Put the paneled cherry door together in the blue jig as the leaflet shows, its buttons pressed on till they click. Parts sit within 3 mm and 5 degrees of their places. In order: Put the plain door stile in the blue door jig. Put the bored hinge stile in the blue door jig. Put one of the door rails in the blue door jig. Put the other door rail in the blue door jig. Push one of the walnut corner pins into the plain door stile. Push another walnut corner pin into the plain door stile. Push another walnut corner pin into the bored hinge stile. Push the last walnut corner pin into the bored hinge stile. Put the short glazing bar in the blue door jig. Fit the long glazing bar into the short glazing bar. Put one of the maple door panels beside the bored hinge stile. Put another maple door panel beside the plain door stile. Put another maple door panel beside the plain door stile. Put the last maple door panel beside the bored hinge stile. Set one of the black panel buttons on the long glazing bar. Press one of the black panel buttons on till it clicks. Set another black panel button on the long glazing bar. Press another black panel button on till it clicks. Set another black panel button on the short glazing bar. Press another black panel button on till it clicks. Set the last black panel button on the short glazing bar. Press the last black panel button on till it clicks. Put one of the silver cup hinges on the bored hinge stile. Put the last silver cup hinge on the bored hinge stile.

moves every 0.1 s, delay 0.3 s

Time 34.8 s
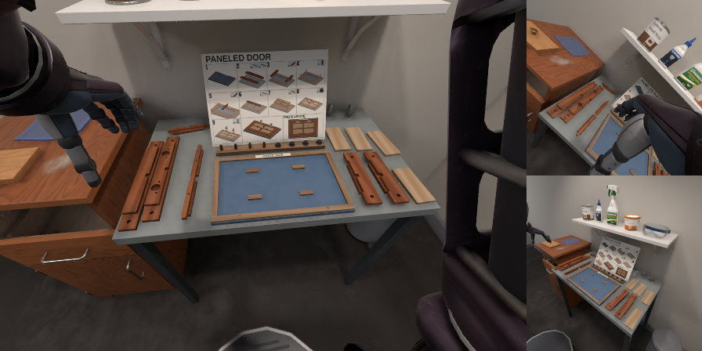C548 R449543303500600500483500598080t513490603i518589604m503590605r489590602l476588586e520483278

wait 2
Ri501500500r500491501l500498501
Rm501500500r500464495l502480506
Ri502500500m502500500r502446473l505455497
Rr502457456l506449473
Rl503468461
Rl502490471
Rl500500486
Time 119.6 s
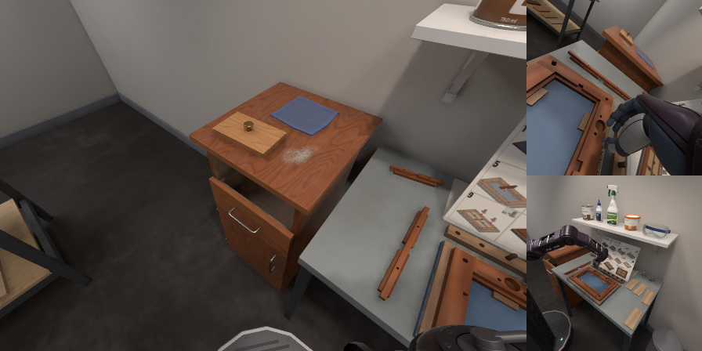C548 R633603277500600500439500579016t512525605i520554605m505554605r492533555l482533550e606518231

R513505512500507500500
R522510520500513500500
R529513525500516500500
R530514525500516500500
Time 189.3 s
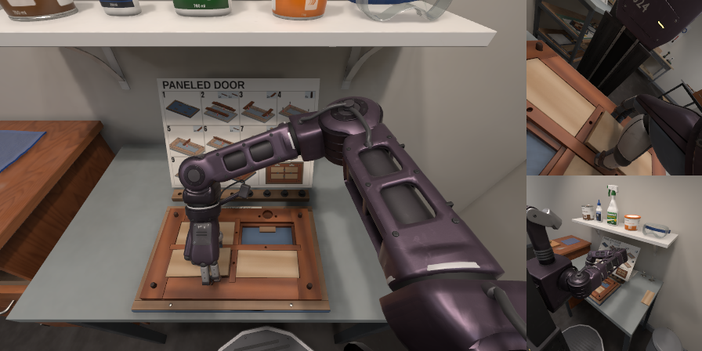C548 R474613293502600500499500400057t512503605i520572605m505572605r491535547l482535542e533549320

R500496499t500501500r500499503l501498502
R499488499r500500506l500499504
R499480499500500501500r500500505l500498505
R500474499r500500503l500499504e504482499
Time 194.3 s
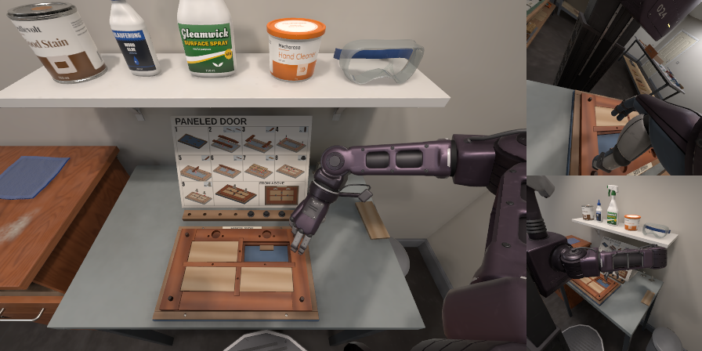C548 R530622312500600500432499427065t513500605i520578606m505578605r492534555l482533550e592550297

R551519516501520499500e518507475
R551519517501520500500e513508480
R551519517500519500500e509507485
R551518517500519499500e505506491
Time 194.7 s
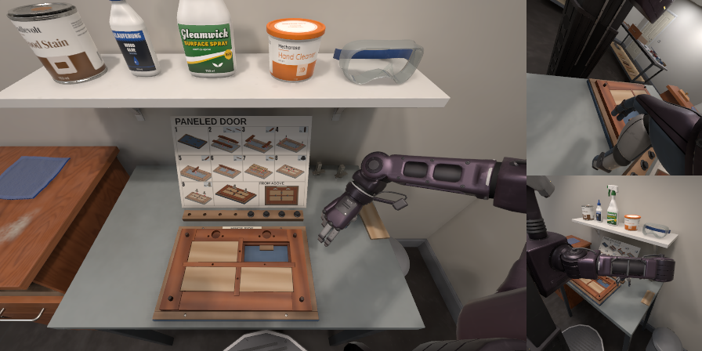C548 R551630319500600500415500447065t513500605i520578606m505578605r492534555l482533550e601553287

R550518517500519499500e503510493
R548517516501518499500
R542517514501516499500
R533514511501513500500
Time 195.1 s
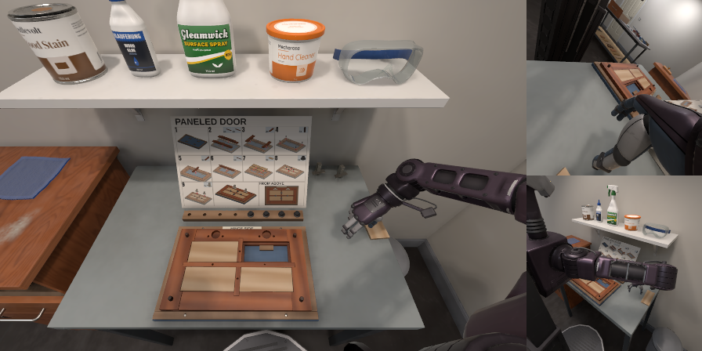C548 R571637326500600499404500472065t513500605i520578606m505578605r492534555l482533550e603556282

R521512507500508500500
R512510504500505499500
R504506501
hold
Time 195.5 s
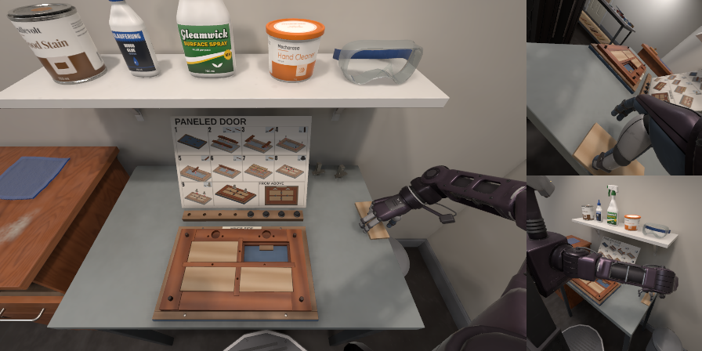C548 R586643330499600500401499490065t513500605i520578606m505578605r492534555l482533550e602561283

hold
hold
R499499500
R499500500
R498504500
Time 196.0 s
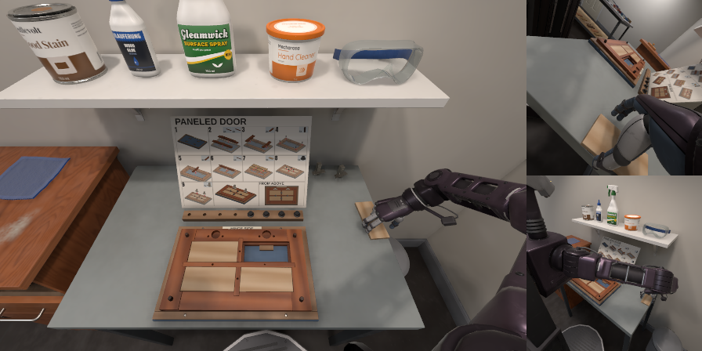C548 R587645331500600500400500491065t513500605i520578606m505578605r492534555l482533550e602562284

R498509499
R498511499
R499510500t500505500i500496500m500495500
R499506500
Ri500496500m500495500
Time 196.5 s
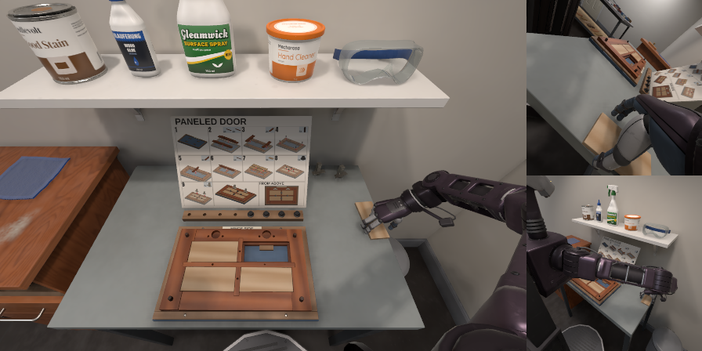C548 R587648331500600500400500491065t513500605i520578606m505578605r492534555l482533550e601563285

Rt500505500i500496500m500495500
Ri500496500m500495500
Rt499500500i500501500m500495500
Rt500503500i500499500m500499500
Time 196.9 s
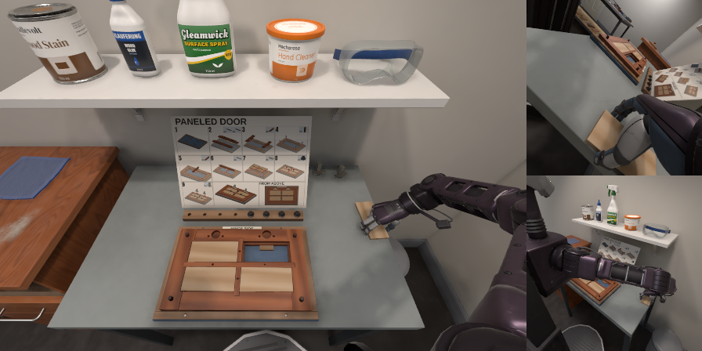C548 R587649331500600500400500491057t513505605i520574606m505574605r492534555l482533550e600565286

Rt500508500i500497500m500497500r500500499l500500499
Rt501513500i499495500m500495500r500500497l501500498
Rt501511500
Ri499494500m500493500l501501498
R499498499m500493499r500500498l501500498
R499495499i500494500r500500498l500500498
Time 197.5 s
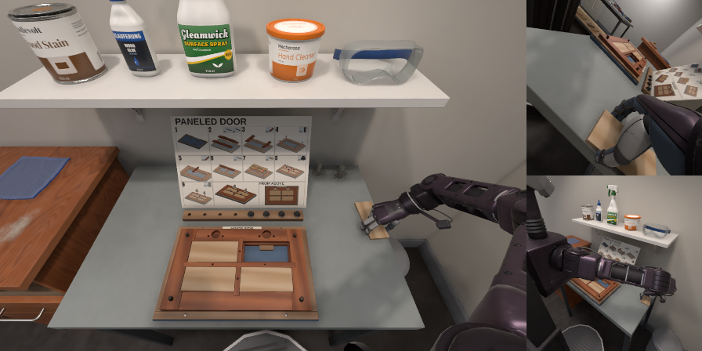C548 R587649331500600500400500491054t513507605i520574605m505574605r492534553l482533548e600565285

R499487499t500511499r500500498l500500498
R497479499
R488469497500495500500m500495499r500500498l500500498
R477463494500488500500
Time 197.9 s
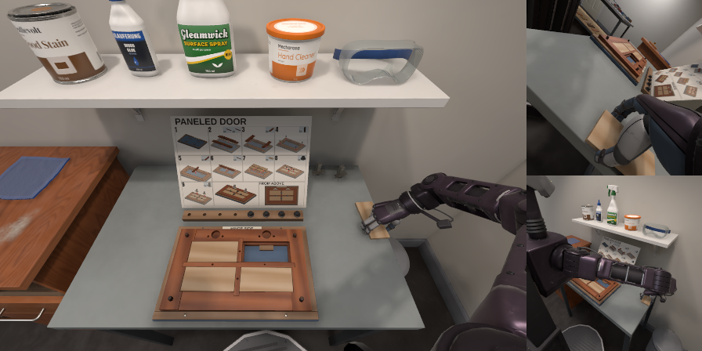C548 R587648331500600500400500491054t513506605i520573605m505573605r492534551l483533546e600564285

R462466490500479500500
R452477487500473500500r500501498l500501499
R446487486500470500500
R445493486500470501500
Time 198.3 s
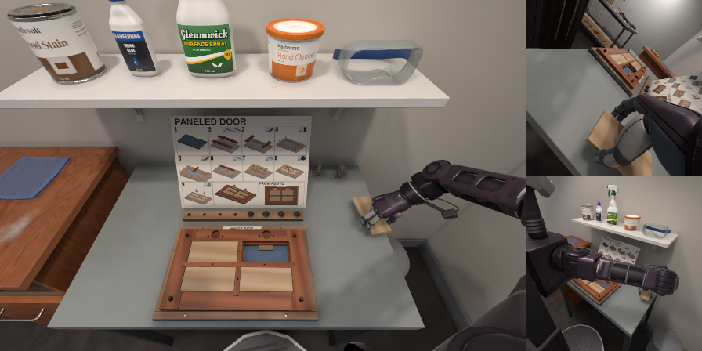C548 R579635329501600500403501477054t513506604i520573605m506573605r492534549l482533544e604557281

R445497486499470501500
R445499486499470500500e478502529
R444500486500469500500e472500534
R444499485500469500500r500501499l500501499
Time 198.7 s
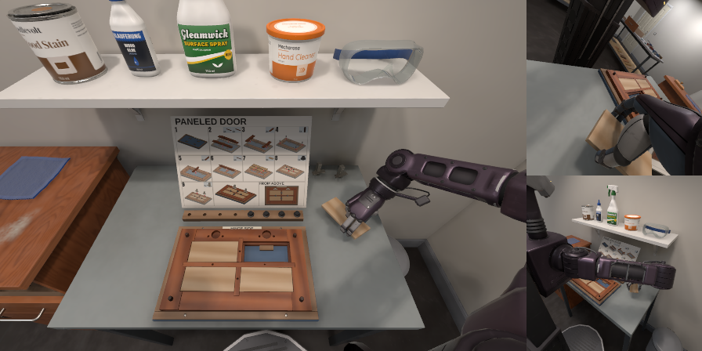C548 R558632323500600500420500440054t513506604i520573605m506573605r492534548l482534543e600557288

R445499485500470500500
R445499485500470501500e457496536
R445500485500470501500e449494537
R448502487500472500500e446492533
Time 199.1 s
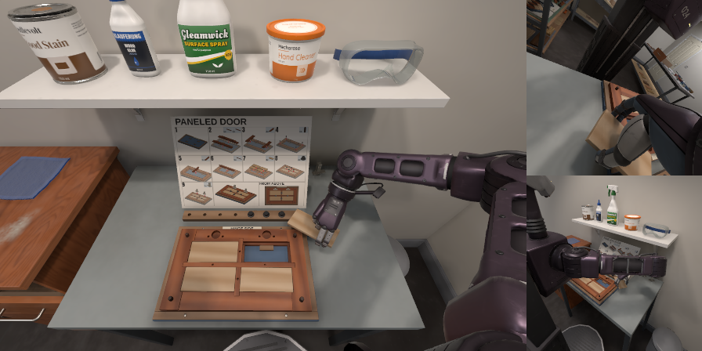C548 R539632319501600500447501415054t513506604i520573605m506573605r492535547l482534543e591557298

R454506488500475500500e449498526
R464511490500480500500e456506518
R478513493500488500500e473510509
R489512496500494501500e485510504
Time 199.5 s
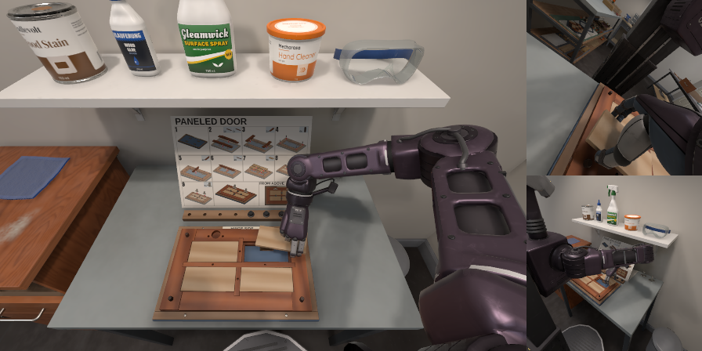C548 R516633313500600500488500401054t513506604i520573605m506573605r492535547l482535542e567555314

R496508498e495506501
R499503499e500500500
Re501498500
hold
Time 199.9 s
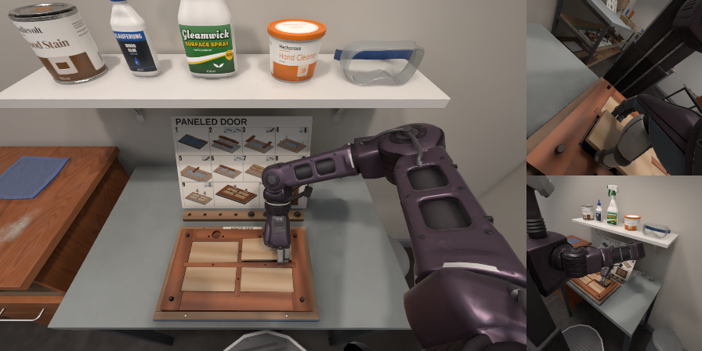C548 R511638311500600500500500400054t513506604i520573605m506573605r492535547l482535542e560559317

hold
R499500500500500499500
R499501500499500498500
R499504500
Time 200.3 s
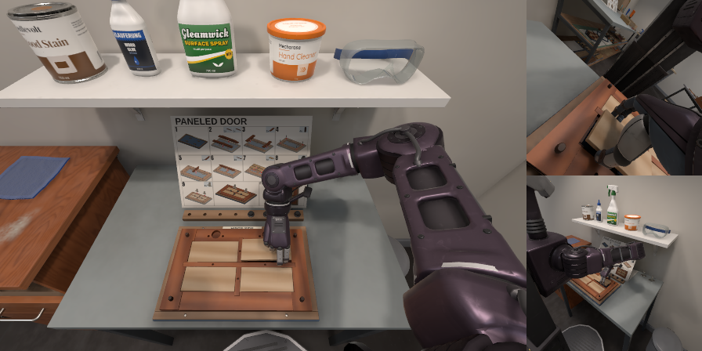C548 R511637311500600500500500400054t513506604i520573605m506573605r492535547l482535542e559558317

R499506499
R499507499
R499507499
hold
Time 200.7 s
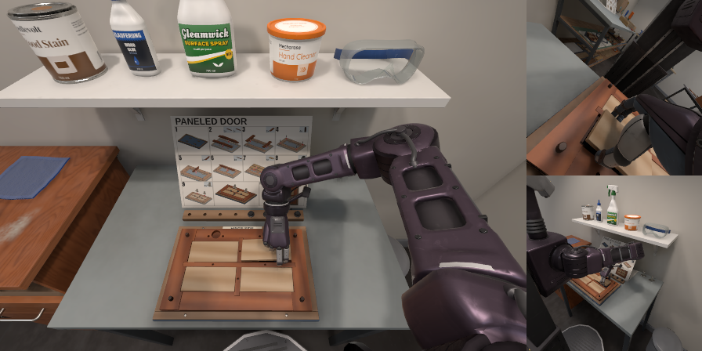C548 R511639312502600499500499400054t513506604i520573605m506573605r492535547l482535542e558559317

hold
hold
hold
hold
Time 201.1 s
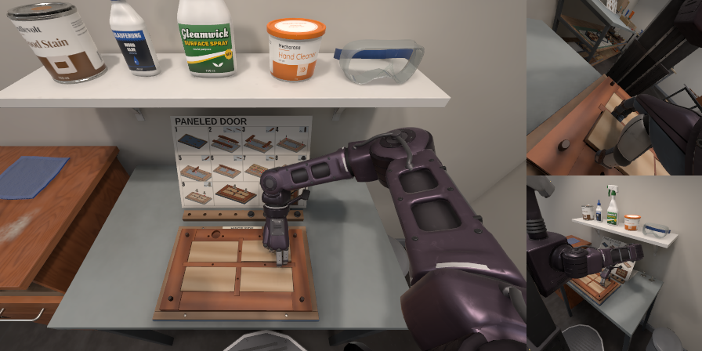C548 R510641312501600499500499400054t513506604i520573605m506573605r492535547l482535542e557561317

hold
R498499499
hold
R499500499
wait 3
R499495499
R499490499
R499488499
R499490499
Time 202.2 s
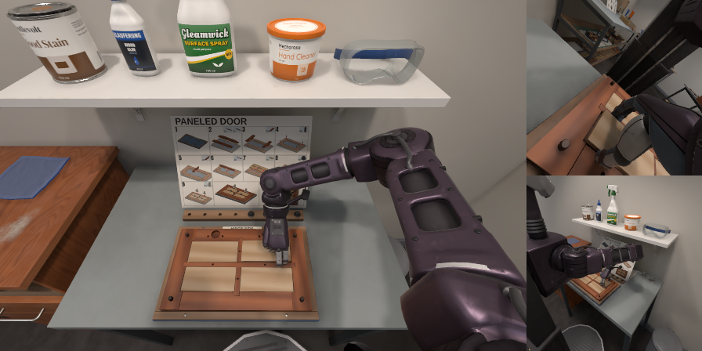C548 R510641312501600499500499400054t513506604i520573605m506573605r492535547l482535542e558561317

R499494499
Rt501511500m499494500r499501500
hold
hold
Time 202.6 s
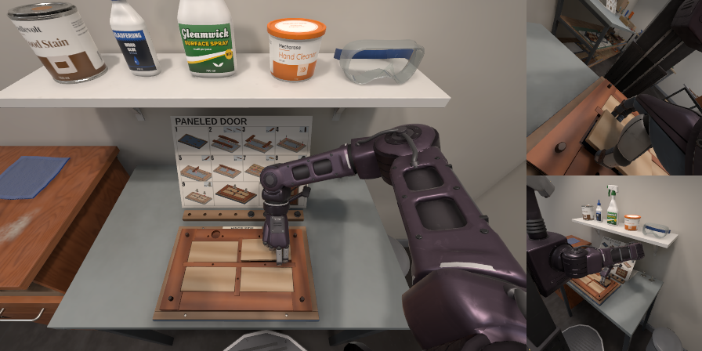C548 R510637312501600499500499400054t513506604i520573605m506573605r492535547l482535542e559558317

R500500499500499500500
R500502499
R500505499
R499508499
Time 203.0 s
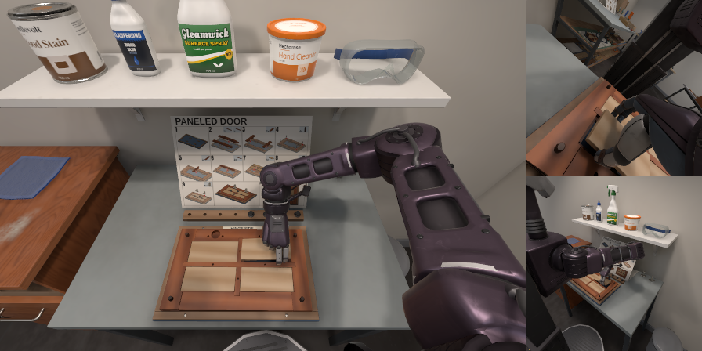C548 R510637312501600499500499400054t513506605i520573605m505573606r491536547l482535542e559558317

R499508499
R499508499
R499505499501500500500
hold
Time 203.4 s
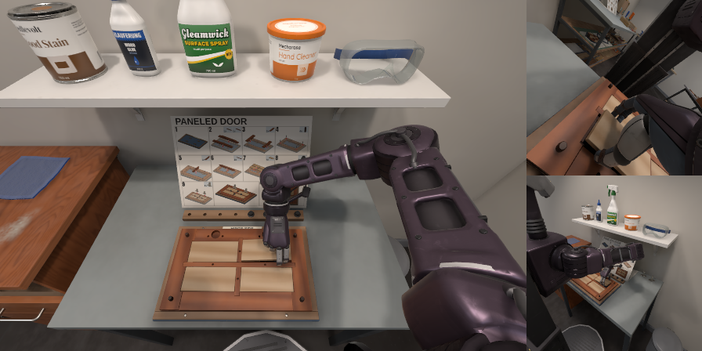C548 R510639312501600499501499400054t513506605i520573605m505573606r491536547l482535542e558560317

hold
hold
R499494499
R500489499
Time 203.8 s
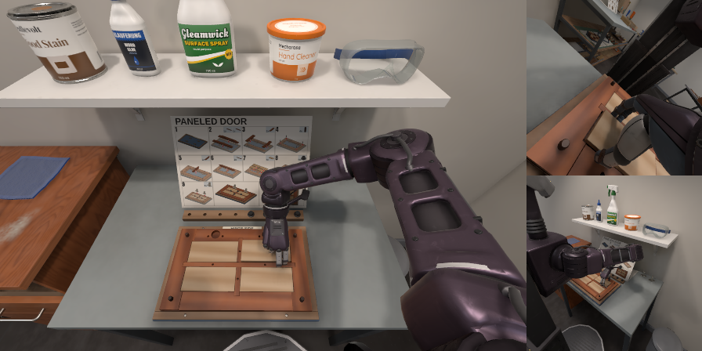C548 R510641312501600500501500400054t513506605i520573605m505573606r491536547l482535542e558561317

R500487499
R500490499e500491501
R499494499e499494501
Rt499511499
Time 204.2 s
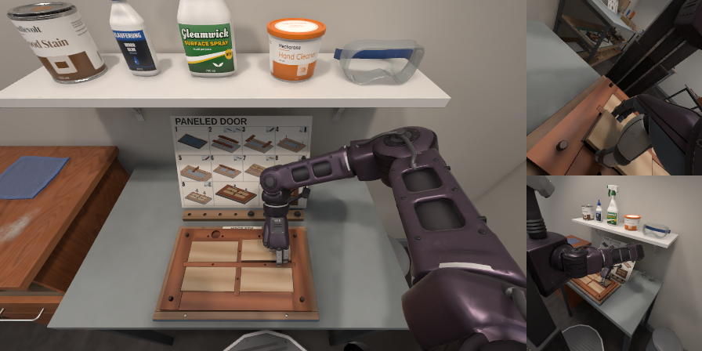C548 R510638312501600500501500400054t513506605i520573605m505573606r491536547l482535542e559559317

R499499499
hold
hold
R499501499499500501500
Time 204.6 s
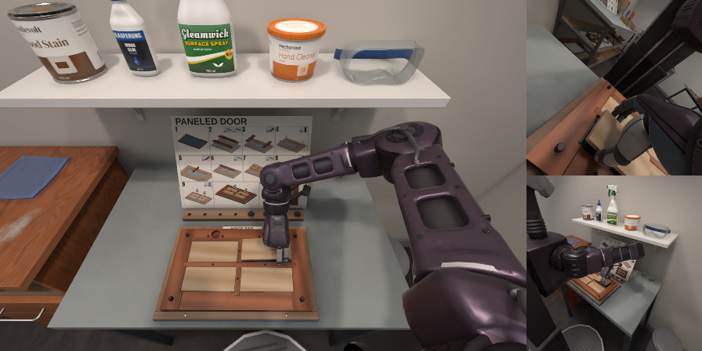C548 R510637312501600500501500400054t513506604i520573605m505573606r491536547l482535542e559558317

R500503499499499503500
R500506499
R500508499
R499509499
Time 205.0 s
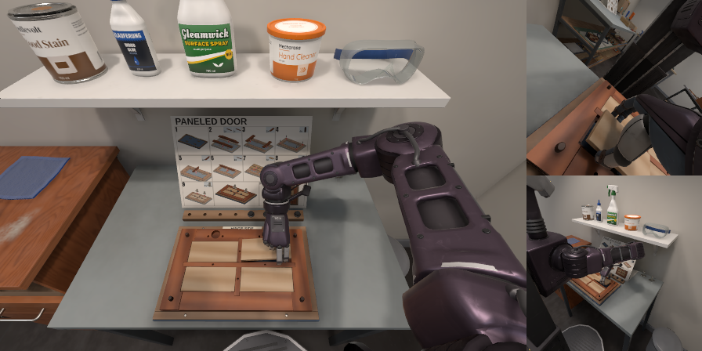C548 R510637312500600499501499400054t512506604i520573605m505573606r491536547l482535542e559558317

R499508499
hold
hold
hold
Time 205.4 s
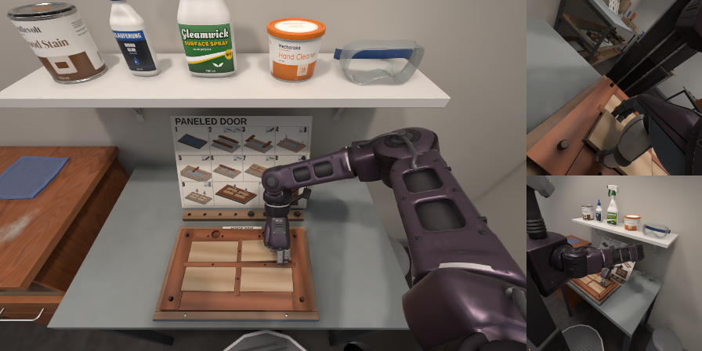C548 R511641312499600499502499400054t512506604i520573605m505573606r491536547l482535542e559561316

R500499499500501500500
R501499499
R501499499500501499500
R499500499500500498500
hold
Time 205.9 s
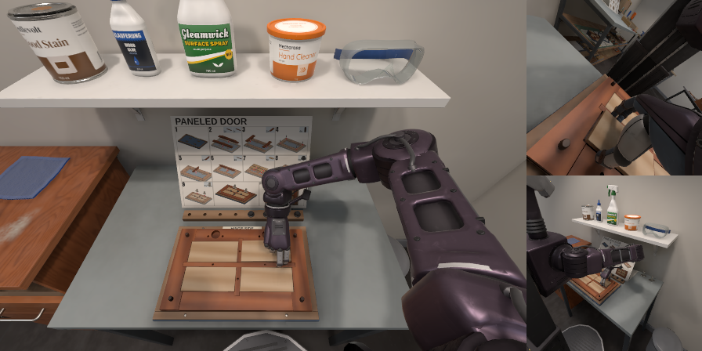C548 R511641312499600499501499400054t512506604i520573605m505573606r491536547l482535542e559561316

hold
hold
hold
Rt501508500i500496500m500496499
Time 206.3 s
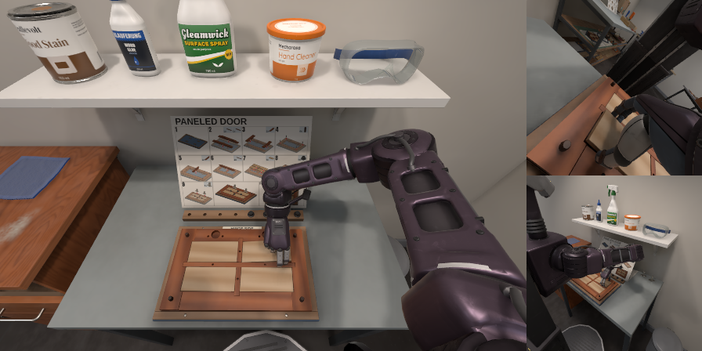C548 R511641311500600499501499400054t512506604i520573605m505573606r491536547l482535542e558561317

Rt500503500i500499500m500499500
Rt500499500i500501500m500501500
Rt500497500i500503500m500503500
Rt500497500i500504500m500504500
Ri500503500m500503500
R499498499t500498500i500501500m500501500r500500501l500500502
R499493499r500498505l500499502
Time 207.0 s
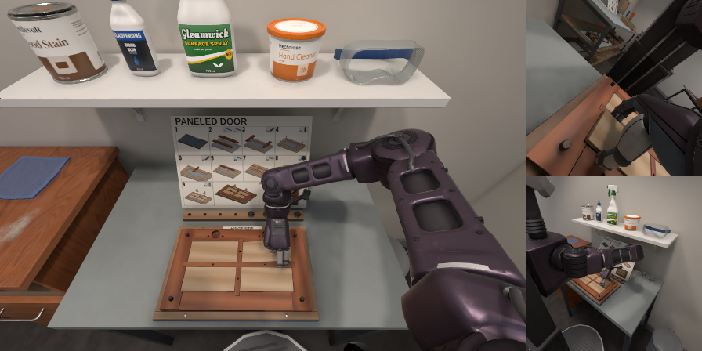C548 R511641312500600499501499400060t512503604i520576605m505576606r491536547l482535542e558561317

R500487502500503500500t500507500i500494500m500495500r500498508l501498507
R507487514501514500500t500513500i500488500m500488500
R513490527502527500500i500488500m500488500e523493493
R517495534501532500500t500511500i500488500m500488500e523496492
